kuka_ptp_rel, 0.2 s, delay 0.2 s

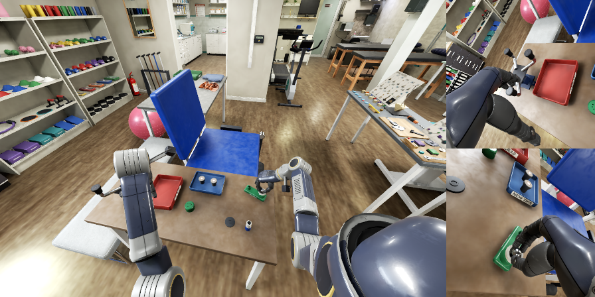R joints 46 31 -14 63 43 -85 -77, 496 -388 869, 0 0 -100, 73 69 0, 11, tips 15 33 124, 24 59 126, 6 59 125, -10 43 56, -22 41 51. L joints -40 43 27 94 -38 -97 17, 548 100 1078, 0 0 -100, -94 -34 0, 96, tips 15 12 123, 21 -106 124, 4 -106 125, -13 -107 122, -28 -104 102. Torso joints 686. Base. Camera 113 -31 1556, 71 -26 -65, -35 -94 0

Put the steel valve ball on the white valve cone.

R: PTP_REL {A1 -0.30, A2 0.35, A3 -0.08, A4 1.47, A5 0.03, A6 -1.51, A7 1.24}
R: GRIP(19.3)
R: SET_thumb({thumb_x 0.3, thumb_y -3.6, thumb_z 0.3})
R: SET_index({index_x 0.2, index_y 3.6, index_z 0.2})
R: SET_middle({middle_x 0.0, middle_y 3.6, middle_z 0.3})
